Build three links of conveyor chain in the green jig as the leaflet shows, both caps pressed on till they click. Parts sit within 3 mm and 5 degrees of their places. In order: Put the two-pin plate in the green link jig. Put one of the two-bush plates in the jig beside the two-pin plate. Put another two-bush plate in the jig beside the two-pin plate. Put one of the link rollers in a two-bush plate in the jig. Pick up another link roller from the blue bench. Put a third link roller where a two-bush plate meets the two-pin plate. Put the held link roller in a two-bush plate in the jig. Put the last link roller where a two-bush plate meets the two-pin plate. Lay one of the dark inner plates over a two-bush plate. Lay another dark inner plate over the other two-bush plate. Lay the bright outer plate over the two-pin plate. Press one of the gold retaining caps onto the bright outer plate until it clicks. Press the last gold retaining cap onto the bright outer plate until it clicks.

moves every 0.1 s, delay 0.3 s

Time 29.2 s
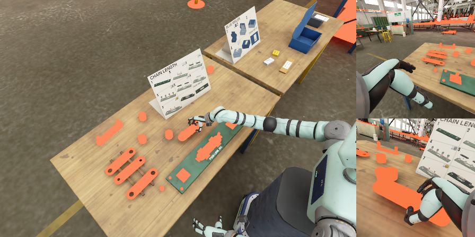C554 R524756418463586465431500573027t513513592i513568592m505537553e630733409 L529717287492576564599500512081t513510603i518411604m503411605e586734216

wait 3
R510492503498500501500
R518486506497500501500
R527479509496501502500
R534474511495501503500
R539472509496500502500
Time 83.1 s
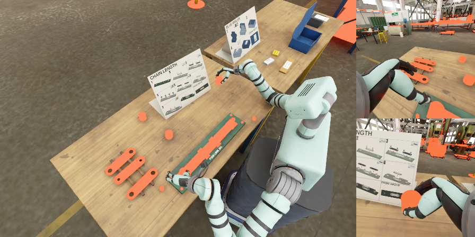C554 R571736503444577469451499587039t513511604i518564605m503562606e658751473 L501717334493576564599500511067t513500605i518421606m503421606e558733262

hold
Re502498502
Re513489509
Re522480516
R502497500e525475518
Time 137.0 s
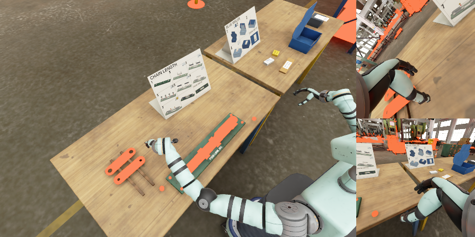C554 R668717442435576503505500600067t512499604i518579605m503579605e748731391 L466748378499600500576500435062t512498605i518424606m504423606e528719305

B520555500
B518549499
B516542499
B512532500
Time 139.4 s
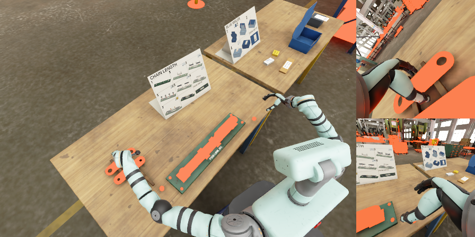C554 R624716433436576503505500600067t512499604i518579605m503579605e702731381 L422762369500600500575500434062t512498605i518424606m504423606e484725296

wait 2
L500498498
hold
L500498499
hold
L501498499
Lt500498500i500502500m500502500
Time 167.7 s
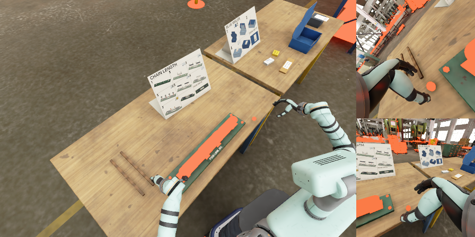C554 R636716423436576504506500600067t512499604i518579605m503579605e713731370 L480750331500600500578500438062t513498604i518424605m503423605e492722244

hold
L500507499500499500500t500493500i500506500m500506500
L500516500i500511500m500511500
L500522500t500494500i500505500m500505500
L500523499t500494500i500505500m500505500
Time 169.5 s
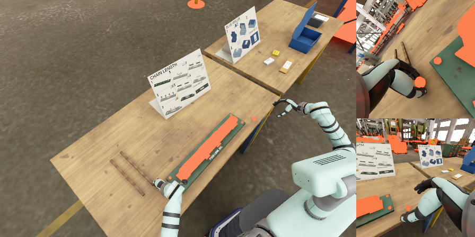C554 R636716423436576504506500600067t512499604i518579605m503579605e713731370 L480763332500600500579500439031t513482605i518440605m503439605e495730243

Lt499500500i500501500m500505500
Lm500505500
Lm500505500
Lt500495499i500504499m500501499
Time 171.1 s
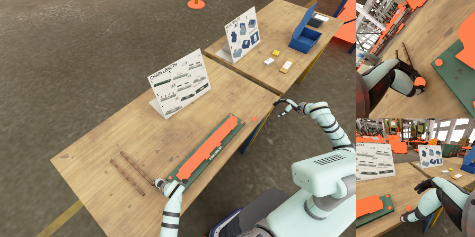C554 R636716423436576504506500600067t512499604i518579605m503579605e713731370 L480760332500600500579500439018t513478604i518447606m503448605e494728243

L500490499
hold
hold
hold
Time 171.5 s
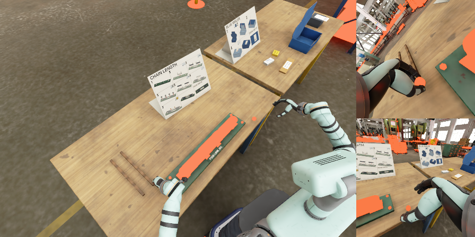C554 R636716423436576504506500600067t512499604i518579605m503579605e713731370 L479755332500600500579500439018t513478604i518447606m503448605e493725244

L506490504500504500500e500501506
L512481509500508500500
L519472516500511500500
L525467521500514500500
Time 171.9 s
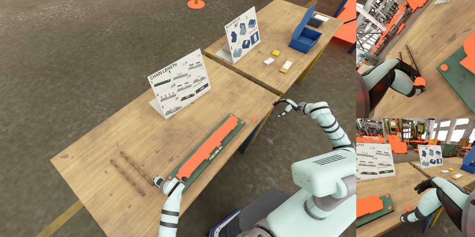C554 R636716423436576504506500600067t512499604i518579605m503579605e713731370 L480754332500600500578500438018t513478604i518447606m503448605e492725244

L529465525500516500500i499510497
L533467528500517500500t502486496i499511496m501504499
L537472530501517500500t502484496i499512496m501505499e497496540
L539478531501516499500t502483495m501505498e501499545
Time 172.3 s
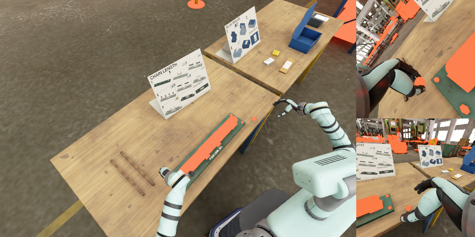C554 R636716423436576504506500600067t512499604i518579605m503579605e713731370 L489742340500600500566500425018t513478604i518447606m503448605e490721251

L541485532500514499500m500505498e504500546
L542490533500513500500e507501546
L543494533501512500500e511503545
L543498532501511499500e515506544
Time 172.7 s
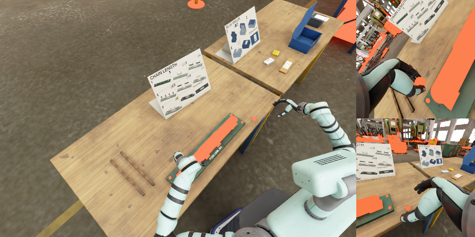C554 R636716423436576504506500600067t512499604i518579605m503579605e713731370 L505731354500600500545500411017t513478604i518447606m504448605e488718268

L541502530501510499500e518508540
L537506527501509499500e519511534
L525512518501506500500
L512515508501503500500
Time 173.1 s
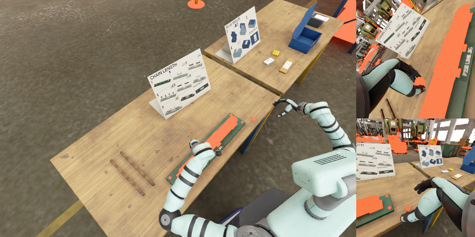C554 R636716423436576504506500600067t512499604i518579605m503579605e713731370 L524730369499600499528499404017t513478604i518447606m503448605e493718288

L503510501t502486496i499510496m500504498
Lt502488497i499509497m500503499
hold
L500499499t501488497
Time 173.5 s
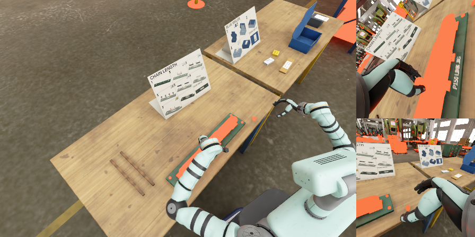C554 R636717423436576504506500600067t512499604i518579605m503579605e713731370 L534736376499600500521500402017t513478604i518447606m503448605e499723298

hold
L500499499500500499500
L499500498
L499505498
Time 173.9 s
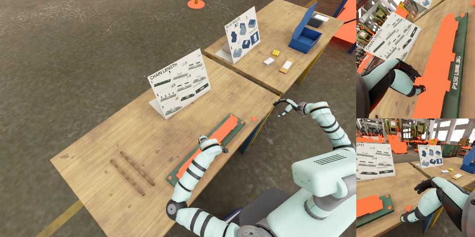C554 R636716423436576504506500600067t512499604i518579605m503579605e713731370 L533736376499600500521500402018t513478604i518447605m503448605e500724298

L500509498
L500506499
L500501499
hold
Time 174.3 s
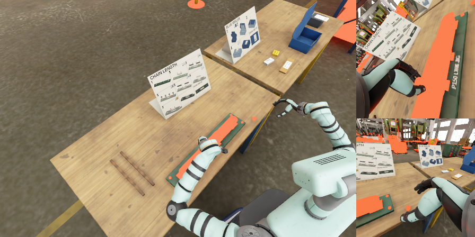C554 R636716423436576504506500600067t512499604i518579605m503579605e713731370 L533738376500600500521500402018t513478604i518447605m503448605e500725297

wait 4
L499498498
hold
hold
hold
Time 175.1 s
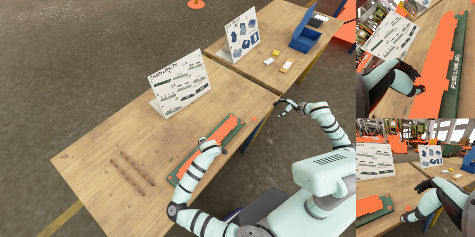C554 R636716423436576504506500600067t512499604i518579605m503579605e713731370 L533739376500600500521500402018t513478604i518447605m503448605e500726297

L500499499
L500500499
L500502499
L500503498
L500503498500501500500
L500503499
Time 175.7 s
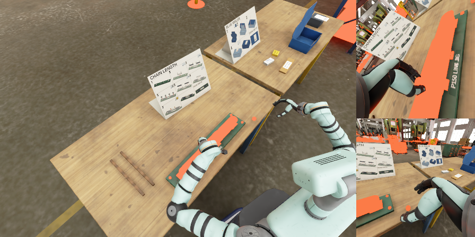C554 R636716423436576504506500600067t512499604i518579605m503579605e713731370 L533740376500600500521500402018t513478604i518447605m503448605e500726296

hold
hold
L500499498
hold
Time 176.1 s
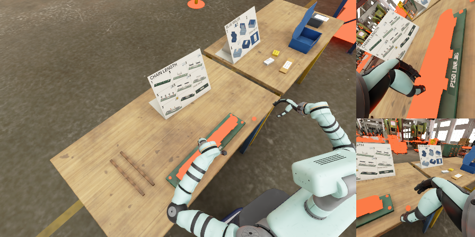C554 R636716423436576504506500600067t512499604i518579605m503579605e713731370 L533742376500600500520500402018t513478604i518447605m503448605e500728296

L500499499t501487497i499510497m501504499
L500501499t501486496i499511496m501505498
L500503499
L500505498t501485496
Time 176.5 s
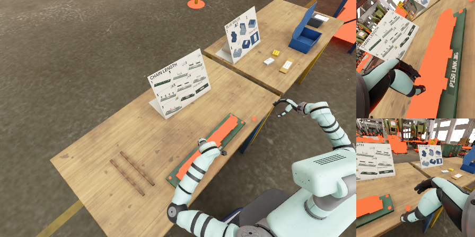C554 R636716423436576504506500600067t512499604i518579605m503579605e713731370 L533742376500600500520500402018t513478604i518447605m503448605e500728296

L500507498t502483495i499511496
Lt502481494i499513496m500505498
Lt502479493i500514495
L499503499m500506498
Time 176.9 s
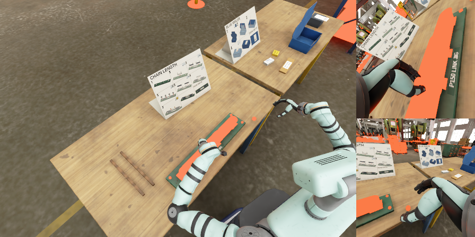C554 R636716423435576504506500600067t512499604i518579605m503579605e713731370 L533743376500600500520500402017t512478604i517448605m504449605e501729295

L499500499
L500498499t502480494
L500496499
hold
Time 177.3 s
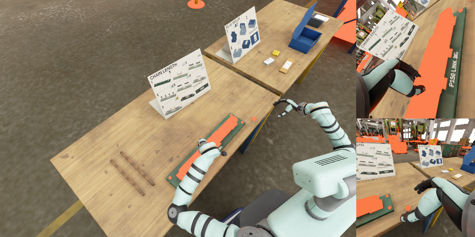C554 R636716423436576504506500600067t512499604i518579605m503579605e713731370 L533743376500600500520500402017t512478604i519448605m503449605e501729295

Lt502481494i498513496
Lt502479493i498514495
hold
hold
R497504503500499497500t500507500i500494500m500494500 Lt501489498i500507498m500503499
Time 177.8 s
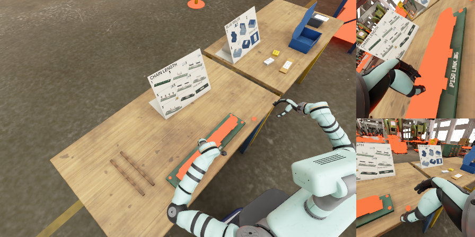C554 R636716423436576504506500600067t512499604i518579605m503579605e713731370 L533743376500600500520500402017t512478604i518448605m503449605e500728295

R494510509501497493500t500513500i500489500m500489500 L500495498t501500500i501500500m500501500
R492516514502495488500i500488500m500488500 L500488499t500501500i500499500m500499500
R489520517502493485500t500506500i500497500m500499500 L499479498500499500500t500501500i500499500m500498500
R488522518502492484500t501517498i500490499m500495499e482499516 L495476493501497498500t500502500i499498500m500497500e495489500
R488522518502492484500t500499500i500499500m500499500e479501516 L490478489503495496500t500506500i500492500m500491500e493493492
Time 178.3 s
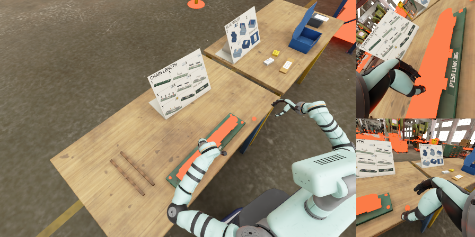C554 R635719425439580503504499600056t512505604i518574605m504574605e712731371 L533742376500600500520500402019t512479605i518447606m503448606e500728295

R488521516503492483500t501511499i500490499m500493499 L483483483505491495500t500509500i500488500m500487500e490496482
R488520514503492483500t500494501i500502501m500499501 L478488478506488493500t500506500e488500473
R488518512503492483500i500502500 L476490475506487492500e489502468
R489517511503492484500m500501500 L475491475506487492500m501498500
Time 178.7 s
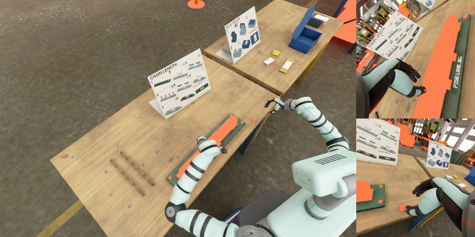C554 R630730433460592499491498600034t513518604i518564605m504567605e705729378 L531733374503600502524501403025t512481605i517444606m503444606e498723295

R491518510502492485500 L475491475507487492500
R492520508502493486500t500499500 L476491475507486491500
R494521505502496491500 L476490475506486491500
R497519502501498496500 L475490475506487492500e498502466
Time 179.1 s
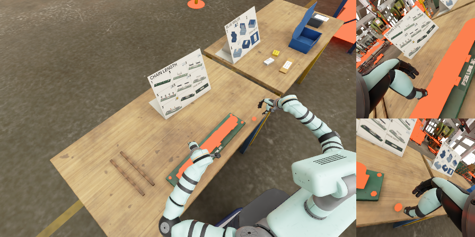C554 R626740440488599499477498597039t513513605i518565605m504566605e695728385 L520728363514598515545507411041t512487605i518434606m503434606e492724276

R500511500501499498500 L476491474506486492500e501504467
R501502499 L476491474506486492500e502503467
L476491475507486492500
L476491475507486492500
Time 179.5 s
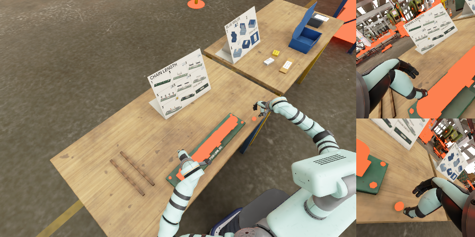C554 R624750443500600500471500596040t513513605i518566605m504565605e692731385 L509724353523593529564508423041t512488605i518434606m504434606e490724260

L476491475506487492500
L477492476506487492500e508507476
L477492477506486492500e508508480
L479492478506487493500e508507483
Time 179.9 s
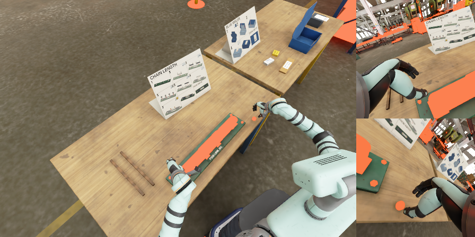C554 R624750443500600500471500596040t513513605i518566605m504565605e692731385 L498720342526586544579506440041t512488605i518434606m504434606e492725245

L485494483504491495500e506506488
L490496489503494497500
L495498494501497498500
L499498498500499499500
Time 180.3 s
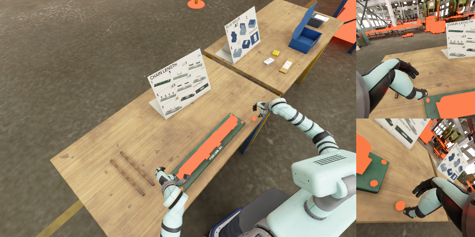C554 R624750443500600500471500596040t513513605i518566605m504565605e692731385 L488717333527578557590501456041t512488605i518434606m504434606e496728237

hold
hold
L501499499
hold
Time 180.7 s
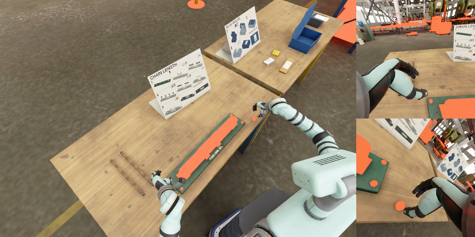C554 R624750443500600500471500596040t513513605i518566605m504565605e692731385 L486716331527576559591499460041t512488605i518434606m504434606e496728236

hold
L502499500
hold
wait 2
R501507499
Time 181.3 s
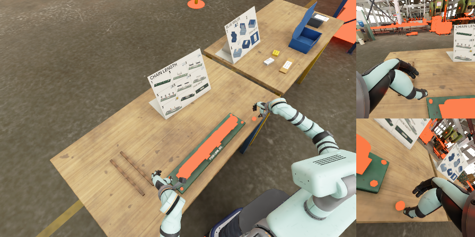C554 R624750443500600500471500596040t513513605i518566605m504565605e692731385 L486717331526576559592499460041t512488605i518434606m504434606e496728236

R502516500
R502522500
R501524499
R501520499
R500513499
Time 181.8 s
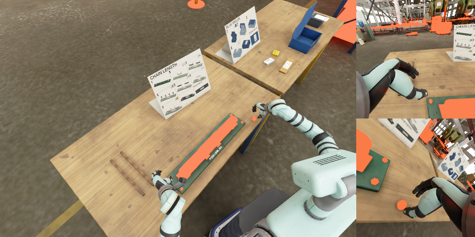C554 R624754443500600500471500596040t513513605i518566605m504565605e692733384 L486717331526576559591499460041t512488605i518434606m504434606e496728236

R500506499
hold
hold
hold
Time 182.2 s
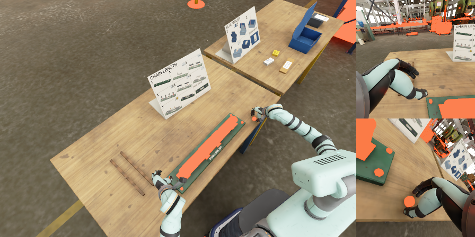C554 R624763443500600500471500596040t513513605i518566605m504565605e692737382 L486717331526576559591499460041t512488605i518434606m504434606e496728236

Rt500506500i500495500m500496500
hold
Ri500495500m500496500
Rt500505500i500495500m500496500
Rt500504500i500496500m500496500
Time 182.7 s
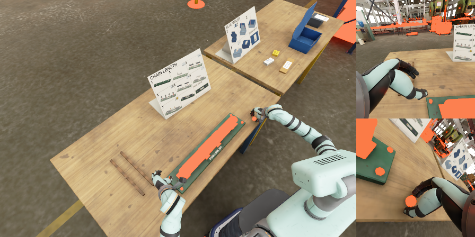C554 R624763443500600500471500596035t513515605i518563605m504564605e692737381 L486717331526576559591499460041t512488605i518434606m504434606e496728236

Rt500504500i500495500m500496500
Rt500505500i500496500m500496500
Rt500505500i500495500m500496500
R501499499t500500499i500501500m500496501
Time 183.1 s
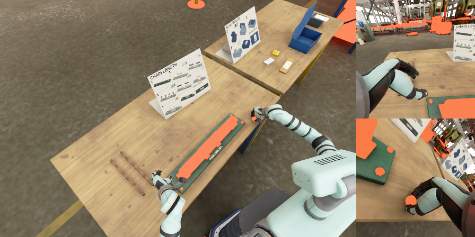C554 R624763443500600500471500596025t513521605i518557605m504559605e692737381 L486717331526576559591499460041t512488605i518434606m504434606e496728236

Rt500499499m500496500
Rm500495500
Rt500503499i500497499m500499499
Rt500509498i500494498m500499499
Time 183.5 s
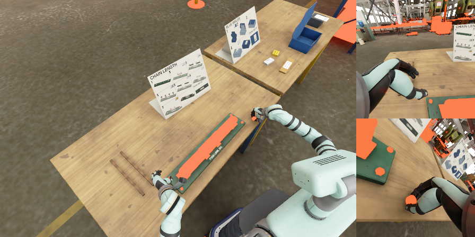C554 R624763443500600500471500596021t513521604i518557606m504554606e692737381 L486717331526576559591499460041t512488605i518434606m504434606e496728236

Rt500510498i500494499
R500497499m500498499
R500496499t501510498i499494499m500497499
R501494499t501511498i499492498m500496499
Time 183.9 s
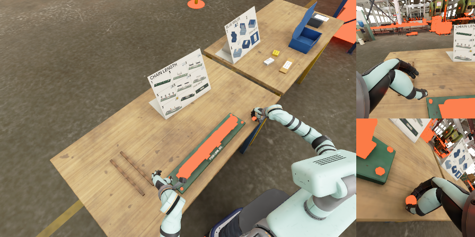C554 R624763443500600500471500596019t512523604i518555605m504553605e692737381 L486717331526576559591499460041t512488605i518434606m504434606e496728236

R501492499
R501490500
R501487500499500501500
R500485499
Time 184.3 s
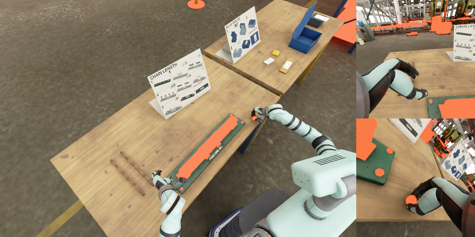C554 R624762443500600500471500596018t512523604i518555605m503553605e692737382 L486717331526576559591499460041t512488605i518434606m504434606e496728236

R500484499
R501487499
R501493499
hold
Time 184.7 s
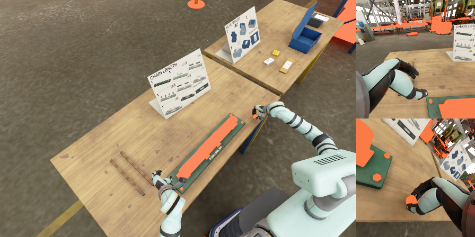C554 R624756443499600500471500596018t512523604i518555605m503553605e692734383 L486717331526576559591499460041t512488605i518434606m504434606e496728236

hold
R499489498
R495480496500498500500
R484477489500493500500
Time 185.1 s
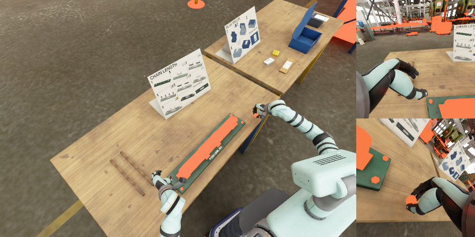C554 R624754443499600500471500596018t512523604i518555605m503553605e692733384 L486717331526576559591499460041t512488605i518434606m504434606e496728236

R473478482500489500500
R465481477501485499500e478499509
R460485474500483500500t502512497
R458487473500484500500t502511497
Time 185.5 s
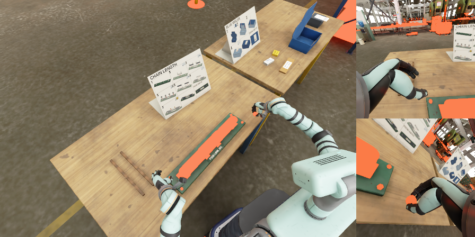C554 R617746439500600500462500592018t512523604i518555605m503553605e689730387 L486717331526576559591500460041t512488605i518434606m504434606e496728236

R458487473500485500500t502512496i500491497
R457487472500485500500t501514496i500490497m500496498
R457487472500487501500t501515495i499489496m500495498
R458487473500489501500e462498504
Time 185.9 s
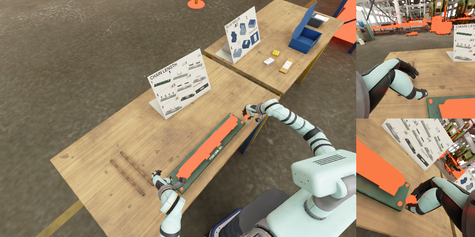C554 R599740427501600500441500580018t513524604i518555605m503553605e677729391 L486717331526576559591499460041t512488605i518434606m504434606e496728236

R458487473500491500500e460497502
R458487472500493500500t501513497i500491498m501497499e460493502
R459488473500494501500t501511497i500492498e461492500
R462492475500495501500t501513497i500491498e463495497
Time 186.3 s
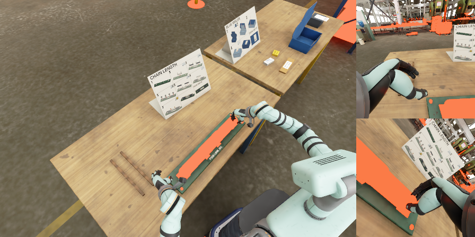C554 R579735415501600501427500569017t513524604i517555605m503552605e661727394 L486717331526577559592499460041t512488605i518434606m504434606e496728236

R467497478500496501500t501514496i499489497m500496498
R479505485t501515495
R491511492500499501500m500495498
R498508497t500513496i500491497m500496499
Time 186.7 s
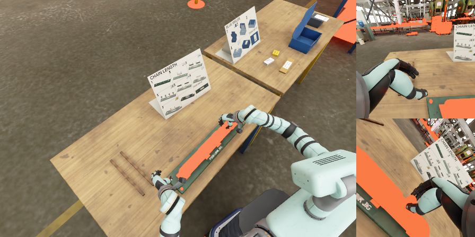C554 R561733405501600501422500563017t513524604i518555605m503553605e645724393 L486717331526576559591499460041t512488605i518434606m504434606e496728236

Rt500510497i500492497m501497499
hold
hold
Rm500497499
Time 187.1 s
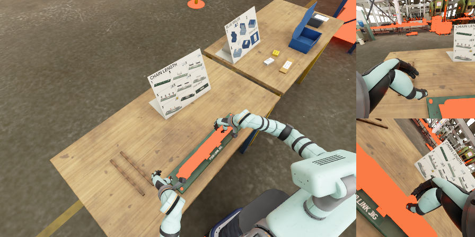C554 R558736403501600501422500562017t513524604i518555605m503553605e643726392 L486717331526576559591499460041t512488605i518434606m504434606e496728236

hold
R503498501
hold
hold
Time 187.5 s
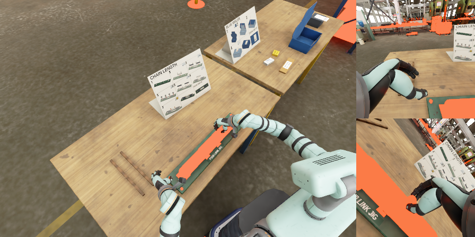C554 R558736403500600501422500562018t513523604i518555605m504553605e643726392 L486717331526576559591499460041t512488605i518434606m504434606e496728236

hold
R502499499
R502500499499499500500
R502502499
R501505499
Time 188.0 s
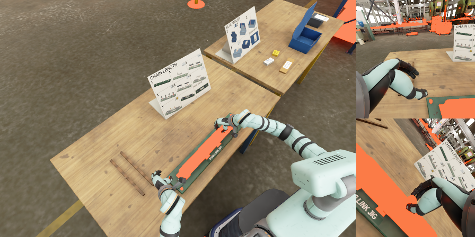C554 R559736403500600501422500562018t512523604i518555605m503553605e643726392 L486717331526576559591499460041t512488605i518434606m504434606e496728236

R501506499
R501505499
R502502500
hold
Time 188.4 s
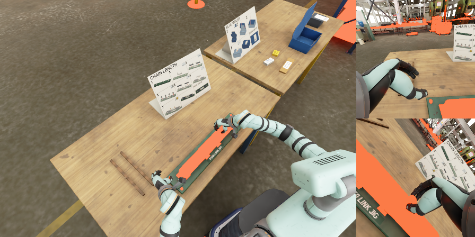C554 R559739403501600500421500562018t512523604i518555605m503553605e644728391 L486717331526576559591499460041t512488605i518434606m504434606e496728236

hold
R501498499
hold
hold
R501499500
